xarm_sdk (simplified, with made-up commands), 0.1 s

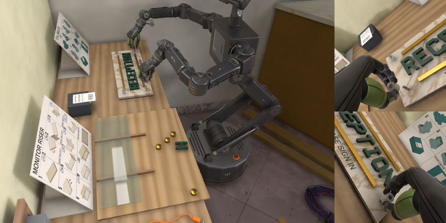R 540 -415 60, 1 0 -100, 88 48 1, 12, tips 15 33 124, 24 59 125, 6 61 125, -10 43 56, -22 42 51. L 530 64 105, 0 0 -100, -100 0 0, 11, tips 15 -33 124, 24 -59 125, 6 -59 125, -10 -43 55, -22 -42 50. Base. Camera 713 1366 984, -17 -74 -65, -98 21 1
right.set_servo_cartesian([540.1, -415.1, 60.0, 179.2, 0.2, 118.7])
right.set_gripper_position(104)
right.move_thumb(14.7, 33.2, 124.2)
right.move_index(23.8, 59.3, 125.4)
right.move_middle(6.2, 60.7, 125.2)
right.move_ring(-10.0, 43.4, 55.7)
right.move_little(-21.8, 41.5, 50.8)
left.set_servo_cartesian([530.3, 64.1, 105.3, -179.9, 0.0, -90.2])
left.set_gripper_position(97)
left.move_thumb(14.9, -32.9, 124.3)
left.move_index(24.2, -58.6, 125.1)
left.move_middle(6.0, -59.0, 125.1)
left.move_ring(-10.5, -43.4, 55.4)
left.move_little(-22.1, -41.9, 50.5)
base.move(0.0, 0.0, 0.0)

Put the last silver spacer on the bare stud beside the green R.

right.set_servo_cartesian([540.3, -414.8, 49.4, 179.2, 0.2, 118.7])
right.set_gripper_position(0)
right.move_thumb(16.7, 49.8, 118.4)
right.move_index(22.5, 50.9, 122.5)
right.move_middle(6.3, 52.8, 122.2)
right.move_ring(-10.2, 43.7, 55.5)
right.move_little(-21.4, 41.5, 50.8)
left.set_servo_cartesian([530.3, 64.1, 105.4, -179.9, 0.0, -90.2])
left.set_gripper_position(0)
left.move_thumb(17.3, -49.8, 119.0)
left.move_index(22.2, -49.2, 121.5)
left.move_middle(5.6, -51.5, 121.6)
left.move_ring(-10.7, -43.7, 55.1)
left.move_little(-21.6, -41.5, 50.8)
